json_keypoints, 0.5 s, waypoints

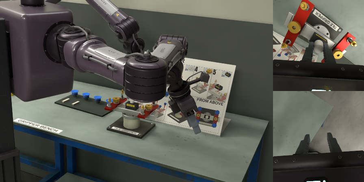R 393 -404 183, 37 -20 -91, -49 -87 0, 43. L 463 -8 147, 0 0 -100, -80 60 0, 24. Base. Camera -486 -1145 714, 61 71 -35, 77 -64 3
{"right": {"points": [348.3, -380.1, 291.3, 408.3, -376.8, 182.7, 377.6, -432.2, 182.5]}, "left": {"points": [463.6, -7.2, 267.4, 445.7, 5.6, 147.4, 480.9, -20.9, 147.4]}, "base": [0.0, 0.0, 0.000]}

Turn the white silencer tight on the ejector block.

{"right": {"points": [348.4, -379.7, 291.4, 408.4, -376.5, 182.8, 377.7, -431.9, 182.6]}, "left": {"points": [463.1, -7.1, 267.7, 461.6, 14.1, 147.7, 464.9, -28.1, 147.7]}}
